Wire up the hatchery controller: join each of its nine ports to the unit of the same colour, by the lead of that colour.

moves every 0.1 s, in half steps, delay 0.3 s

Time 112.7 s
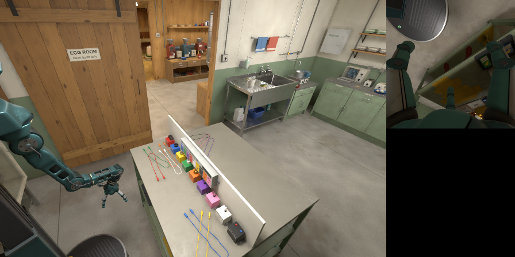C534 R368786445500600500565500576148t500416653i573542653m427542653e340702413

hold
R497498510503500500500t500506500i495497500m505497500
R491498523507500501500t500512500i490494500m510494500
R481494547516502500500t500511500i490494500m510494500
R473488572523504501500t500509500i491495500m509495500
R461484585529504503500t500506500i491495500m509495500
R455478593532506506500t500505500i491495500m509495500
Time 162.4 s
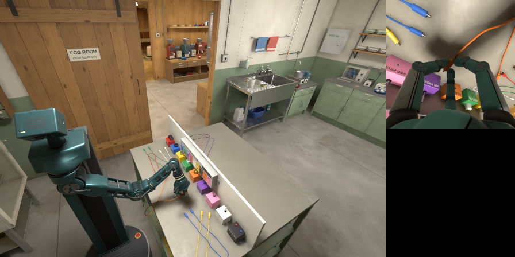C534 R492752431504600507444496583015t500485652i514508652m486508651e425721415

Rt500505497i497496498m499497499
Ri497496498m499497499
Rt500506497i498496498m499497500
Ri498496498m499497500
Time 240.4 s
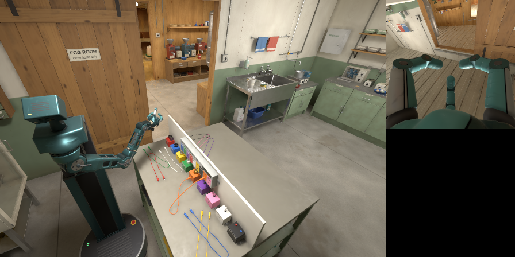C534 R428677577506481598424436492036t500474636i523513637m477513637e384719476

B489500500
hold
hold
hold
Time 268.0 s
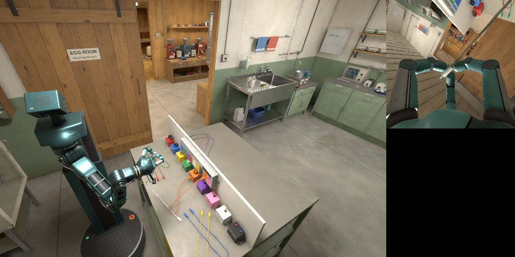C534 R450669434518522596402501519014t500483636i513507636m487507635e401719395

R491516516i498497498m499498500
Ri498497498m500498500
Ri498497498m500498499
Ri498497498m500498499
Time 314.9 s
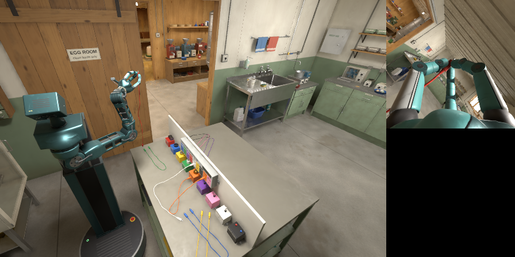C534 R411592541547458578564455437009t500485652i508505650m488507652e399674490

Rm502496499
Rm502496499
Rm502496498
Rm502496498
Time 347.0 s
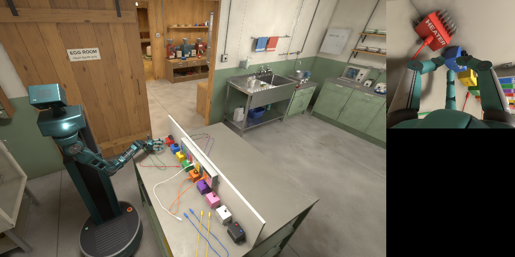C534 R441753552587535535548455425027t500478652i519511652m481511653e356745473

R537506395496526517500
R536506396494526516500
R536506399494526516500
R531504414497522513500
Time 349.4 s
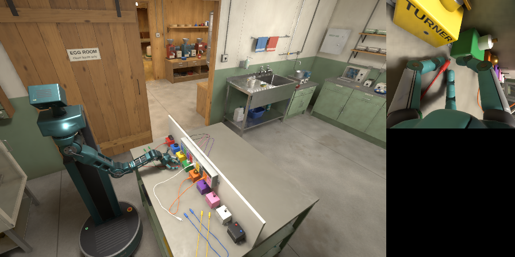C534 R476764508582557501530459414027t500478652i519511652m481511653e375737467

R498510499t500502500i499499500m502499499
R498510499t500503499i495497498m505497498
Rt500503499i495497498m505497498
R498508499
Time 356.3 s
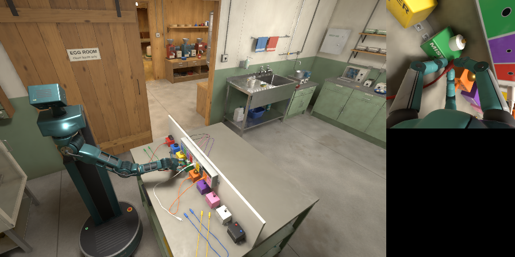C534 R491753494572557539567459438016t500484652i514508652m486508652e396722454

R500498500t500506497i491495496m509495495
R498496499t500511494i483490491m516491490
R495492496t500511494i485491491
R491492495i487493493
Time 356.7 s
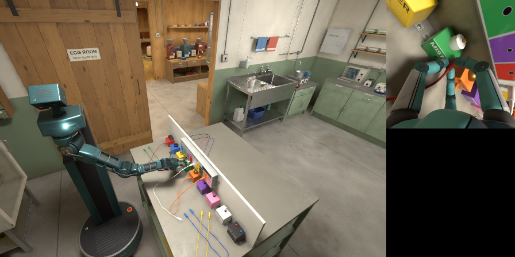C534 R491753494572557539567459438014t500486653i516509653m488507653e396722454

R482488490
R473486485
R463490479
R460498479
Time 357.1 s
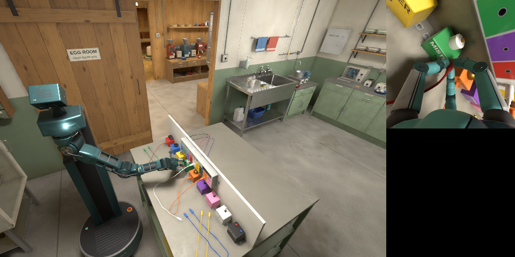C534 R490752494572557539567459438009t500488652i512507652m489506652e395723454

R472500487i487493493m515491491
Ri488494493m514492491
hold
hold
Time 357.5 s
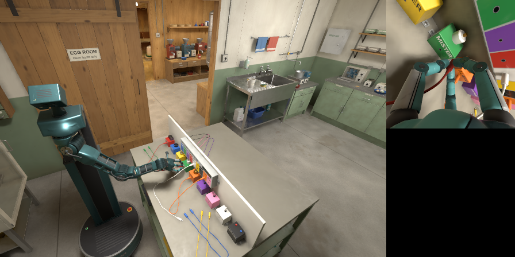C534 R482750489572557539567459438009t500488652i512507652m489506652e389729452

hold
R493492496t500512493i485492491m517490489
R487482491t500519488i477487483m525485481
R479468485501500498500t500522486i474485480m528483478
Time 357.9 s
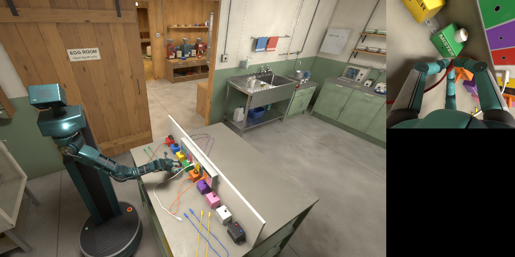C534 R481750489572557539567459438009t500488652i512507652m489506652e389729452

R478454479504498495500t500521487
R495436475506498490500
R516424475510500482500
R535422475514500475500
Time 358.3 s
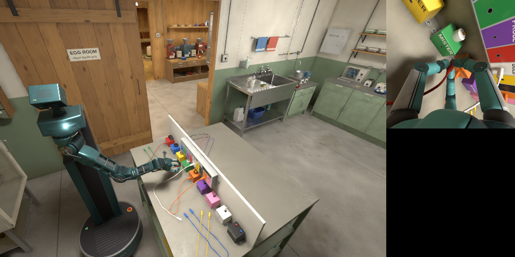C534 R479746487572557539566459438008t500489651i512507651m490506652e388730451

R545430478515500473500
R544454485511500478500
R535486493507500485500
R527514499505500491500
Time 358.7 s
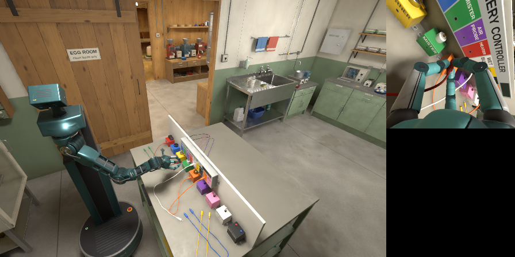C534 R481731482578545543562455435008t500489651i512507651m490506651e389729447

R520528504
R513526506
R508518506
R505508504
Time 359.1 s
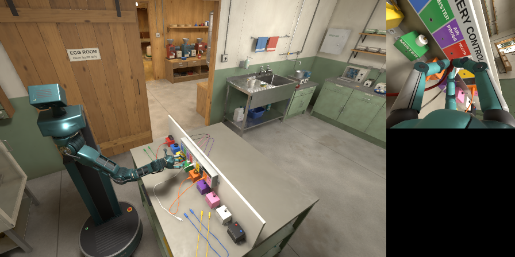C534 R490727481583532546556453432007t500489651i512507651m490506652e392727445

hold
hold
hold
hold
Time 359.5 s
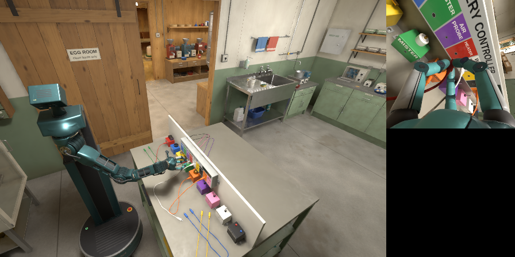C534 R492730482583532546556453432007t500489651i512507651m490506651e392726446

R503500503499502502500
R509498505
R515498510497502503500i474486481m528483478
R518498510498502506500
R518498510i474485480
R513500509499500502500
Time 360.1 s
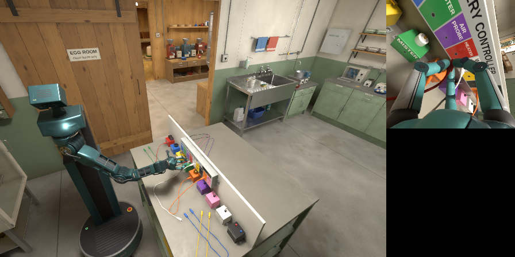C534 R493730482583533545556453432007t500489651i512507651m490506651e393725447

R510500506499500502500
R509500505
R509498505
R509500505t500522486i472484478m530483476
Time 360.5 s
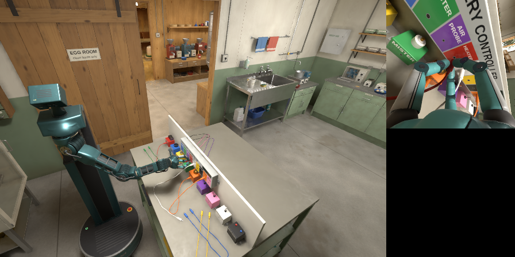C534 R496730484582536544557453432007t500489651i512507651m490506651e396722448

Rt500525483i469482474m533481472
Rt500528480i466480469m536479467
Rt500529479i465480467m537479464
Rm537479465
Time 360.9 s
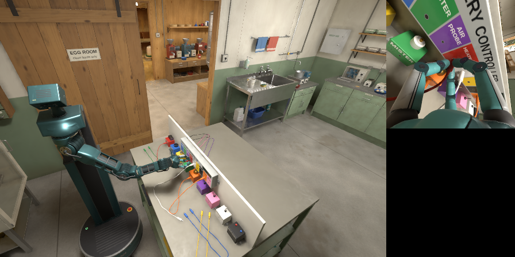C534 R497730485582536544557453432007t500489651i511507651m490506651e397721448

hold
R506502502
R509502505
R512502505
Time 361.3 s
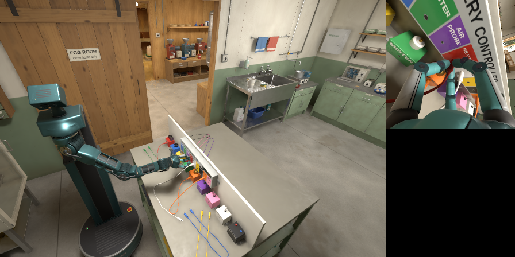C534 R497730485582536544557453432007t500490650i512507651m490506651e397721448

R512502505
hold
hold
hold
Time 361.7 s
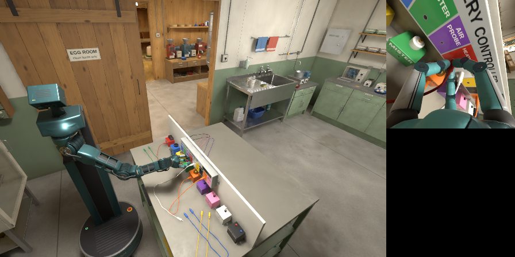C534 R498730485582536544557453432006t500490650i511507651m490506651e398720448

hold
R512502505501500496500
R515504507504500493500
R516504509504500493500
R519502508504500493500
R522502511504500493500
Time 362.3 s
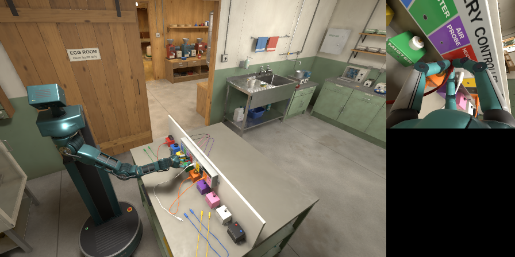C534 R498730485583534545556453432006t500490650i511507651m490506651e397721448

R521502510502500494500
R522502511502502494500
R526500512502502494500
R526500512502500494500
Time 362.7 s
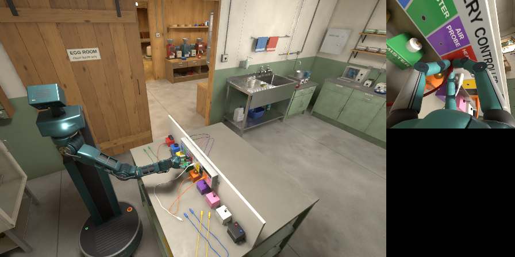C534 R499730486584530545554452431006t500490650i511506650m490506651e397721448

hold
hold
hold
hold
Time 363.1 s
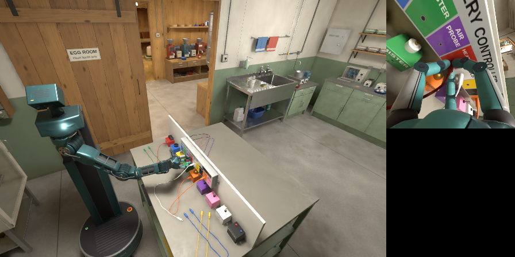C534 R499730486585527546553452430006t500490650i511506650m490506651e396722448

R518500507
R510500503
R504500501
R503500500t500528480i466480469m536479466
R503500500t500520487i473485479m528484477
Rt500503497i491495494m509495493
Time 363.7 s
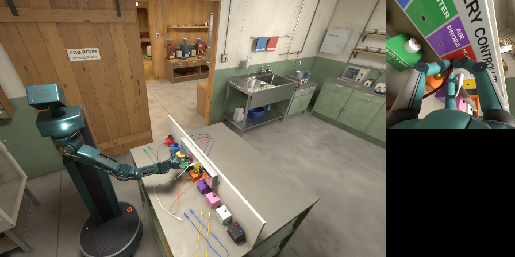C534 R499731486585527545553451430006t500490650i511506650m490506651e395723448

Rt500491502i504503501m494503501
Rt500490503i507504502m492505502
Rt500490503i507504502m492505502
R500500500t500495501m493504502
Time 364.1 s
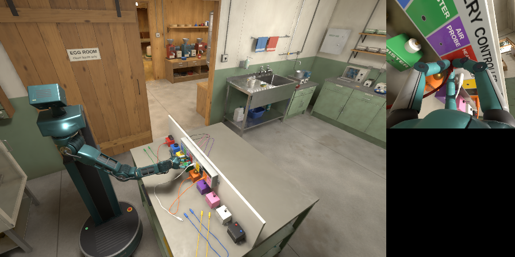C534 R499730486585526546552451430008t500489650i512507651m489506651e395723448

Rt500499500i504502502m495503501
Rt500501500i504502502
hold
Rm499500500
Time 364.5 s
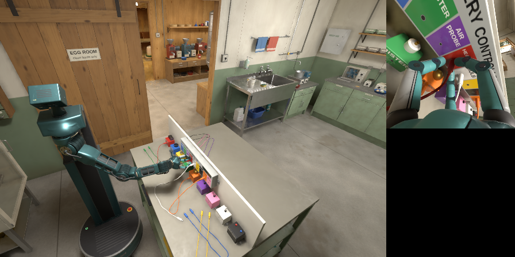C534 R499731486585526546552451430024t500478653i516509651m482510652e395723448

R500500500i504502502m501500500
R495496496m501499500
R488490492m502499500
R476480488i502501501
R466472481i499499500m501499500
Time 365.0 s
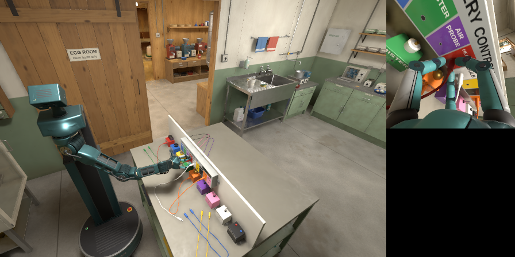C534 R499730486585526546552451430026t500479653i517510652m480512653e395723448

R457468476i498499499m501499500
R454466477
R459470481
R469476484
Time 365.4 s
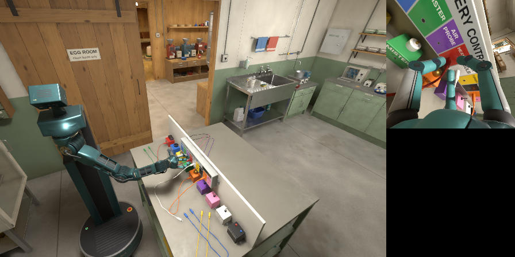C534 R493726483585526545552451430026t500479653i519511654m482511653e391727446

R484488491
hold
hold
hold
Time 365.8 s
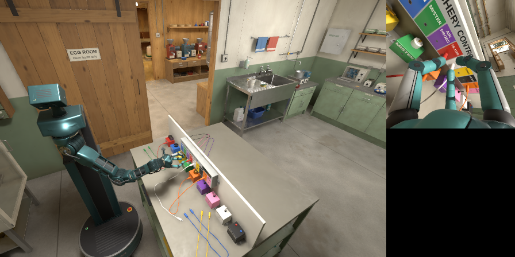C534 R486720478585526545552451430025t500479653i518511653m482510653e389729444

Rt500491503i507504503m492505503
Rt500470506i525515506m474515506
Rt500453503i543525502m457525502
Rt500450497i546526497m455526497
Rt500466494i532519494m468518494
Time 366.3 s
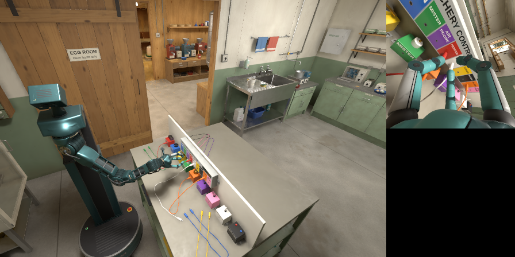C534 R485720478585526545552451430046t500468656i527515656m473515656e389729444

Rt500481495
hold
hold
Rt500500499
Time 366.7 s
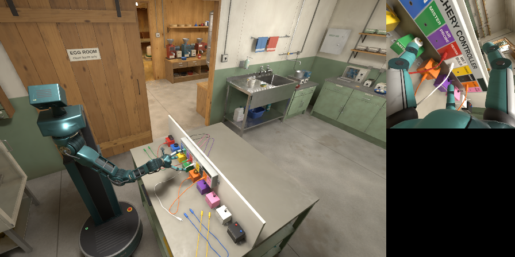C534 R486720479585526546552451430147t500418653i571541653m429541654e389729444

R499500502t500507500i498499499m502499499
R498504509497496497500t500514501i493496500m507496500
R494506519492490494500t500513500i490494500m510494500
R490508533486484488500t500509500i490494500m510494500
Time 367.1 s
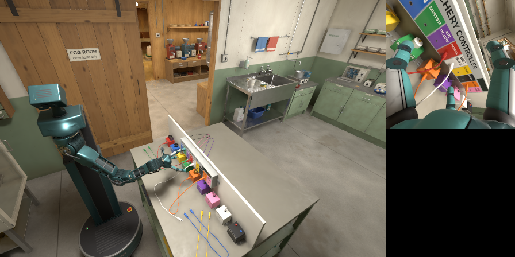C534 R485720479585526545552451430148t500417652i572542653m428541653e389729444

R488510545483480483500t500505500i490494500m509495500
R487510549480478480500t500504500i490494500m509495500
R486508551478478479500t500504500i490494500m509495500
R484504552480476477500t500506500i490494500m509495500
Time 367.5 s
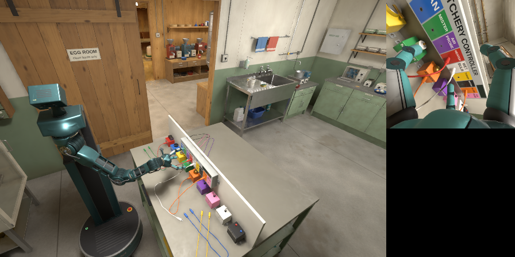C534 R484721485582523552555441440121t500431653i560534653m440534653e388730446

R481504553481474479500t500507500i490494500m509495500
R480506551480474480500t500508500i490494500m510494500
R480504551481476479500t500508500i490494498m510494500
R478504550483476480500t500508500i490494493m510494496
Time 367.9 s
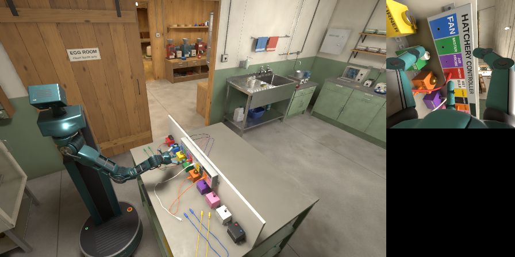C534 R480723496575519563553425460099t500438653i547527653m451528653e388730451

R476504550483474480500t500508500i490494489m510494491
R474504549483472480500t500509499i489494486m510494486
R474506549483472480500t500511495i490494491m510494488
R474506546483474480500t500512490i495497495m509495492
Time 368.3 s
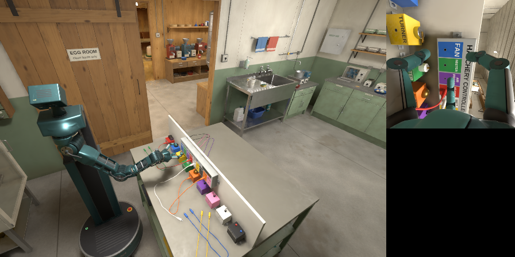C534 R475724508565517574546413480071t500448653i534519646m464521649e388730455

R471504546483474480500t500511488m503498497
R470504545484472479500t500512489i497499499m503499499
R470504545484472479500t500510493m502499500
R469506542483472480500t500506499i497498498m503498498
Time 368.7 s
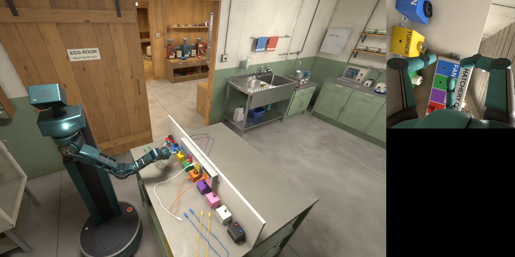C534 R469725518552518583534406499046t500463643i525514637m475514637e388730459

R468506541484472481500t500504501i488493493m512493493
R468506541484472481500t500495500i500500501m501500500
R466504540484472481500t500499498i503502502
R466504537486472480500t500501498
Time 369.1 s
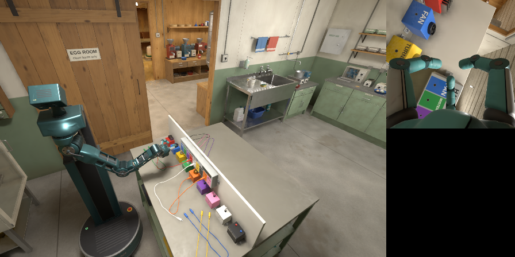C534 R461726527537522590518403516033t500473638i520512634m480512634e387729463

R465506535486470480500t500504499
R466506534484470481500
R464504533484472481500
R466504531487472481500
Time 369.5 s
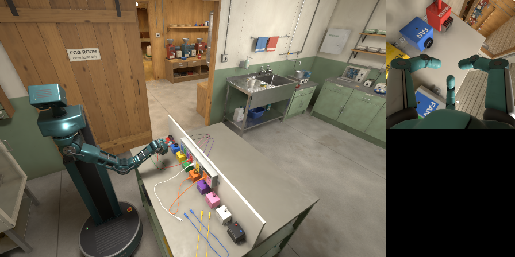C534 R454728535521527594499404528036t500473636i523513636m478513636e387728468

R465504528487470481500
R465504528486470480500
R468504525486472483500
R479502516491484489500
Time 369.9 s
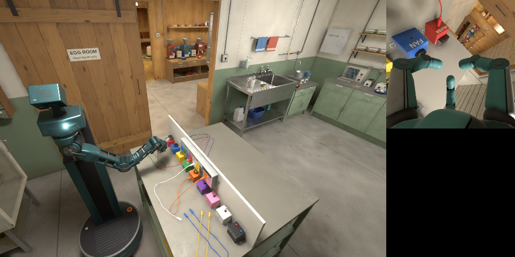C534 R446729542505535593479409536036t500474636i523513636m478513636e387727472

hold
hold
R501500498
R499500502500498500500
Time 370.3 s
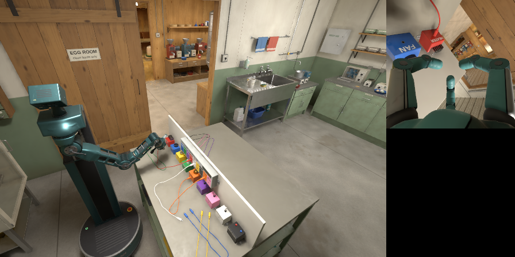C534 R441730545497542591466414538036t500474636i523513636m478513636e387726475

R487502510495486493500
R473502519489476485500
R468502522487472481500
R466502521486470480500
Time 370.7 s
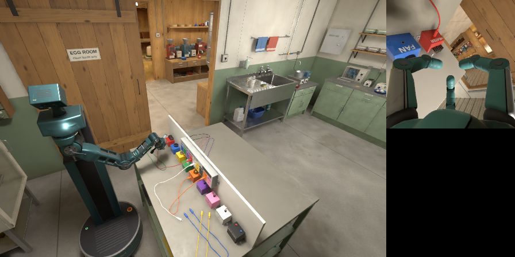C534 R440730546494543590463415538036t500474636i523513636m478513636e387725476

R469502518486470480500
R469500518487470481500
R470498517487470481500
R471498515486470483500
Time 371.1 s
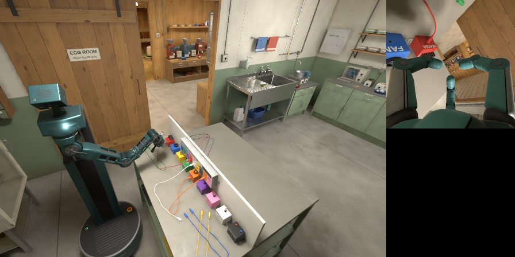C534 R433731550482553583444426536036t500474636i523513636m478513636e386724481

R471498512484470481500
R471496512486470480500
R474494512487470481500
R475494510487472481500
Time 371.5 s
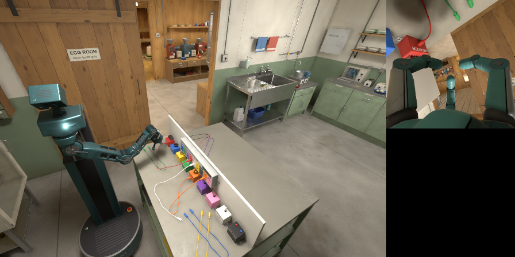C534 R427731553473563573429436529036t500474636i523513636m478513636e385722485

R475492510487472481500
R477490509486470480500
R479490509484470481500
R479488509486470483500
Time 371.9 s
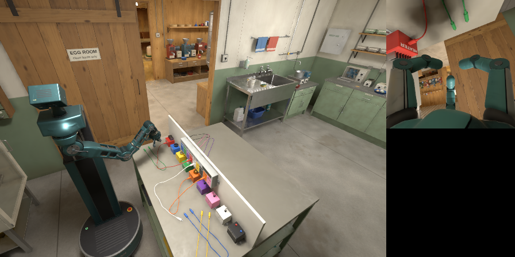C534 R421730555469575558414451516036t500474636i523513636m478513636e383719491

R479486509487470481500
R481484507486472480500
R482482506486472480500
R482480506484472481500
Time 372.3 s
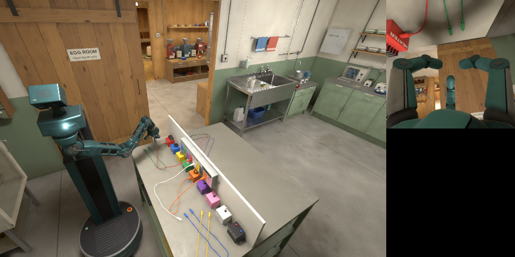C534 R416728556469585543406465501036t500474636i523513636m478513636e382716497

R482478506484470481500
R484476507486470480500
R486474507486472480500
R485472505486472480500
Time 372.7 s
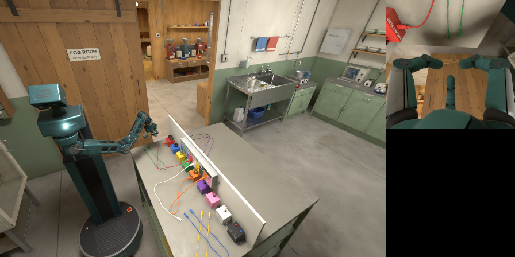C534 R412724557474593527404478483036t500474636i523513636m478513636e379712503

R485468505486472480500
R486466507486472480500
R486464507486474480500
R488462505487476481500
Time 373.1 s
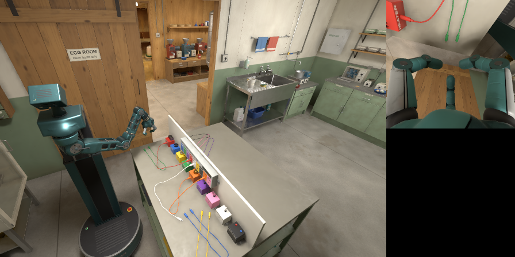C534 R410718558485598512407490465036t500474636i523513636m478513636e376708508

R490468505490480484500
R493476505493486489500
R497488503497494495500
hold
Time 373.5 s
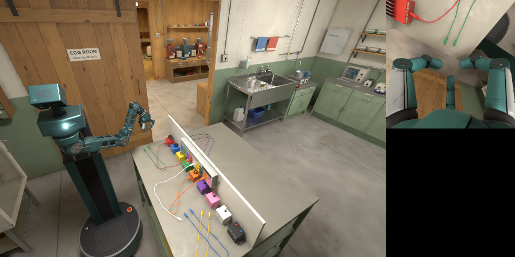C534 R408711559497600502414498450036t500474636i523513636m478513636e372704514

hold
R501500498500500500500
B499500500
B491500500
B480500499
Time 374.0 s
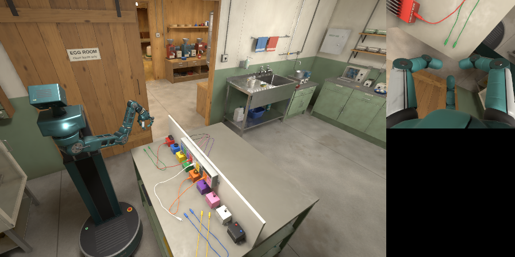C534 R408709559500600500415500447036t500474636i523513636m478513636e371703515

B474500499
B478500500
R496500505
hold
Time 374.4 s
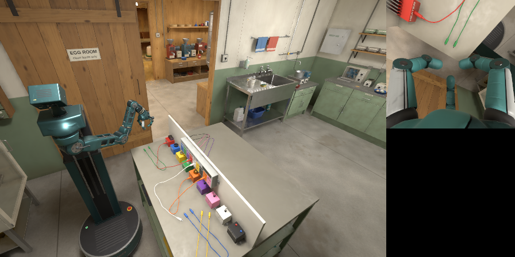C534 R406709562500600500415500447036t500474636i523513636m478513636e368703520

hold
hold
hold
hold
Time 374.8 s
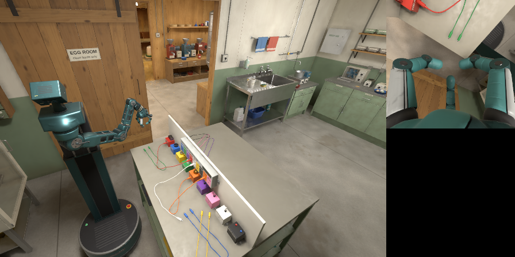C534 R403709568500600500415500447036t500474636i523513636m478513636e367703523

hold
hold
hold
hold
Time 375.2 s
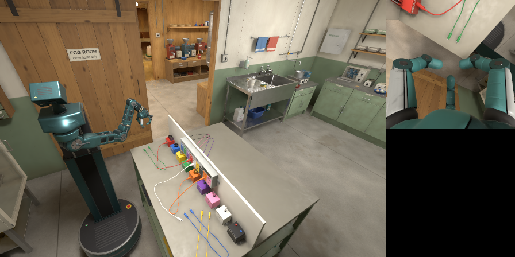C534 R403709567500600500415500447036t500474636i523513636m478513636e367703522

R499532502
R499564502
R500592500
R501604498
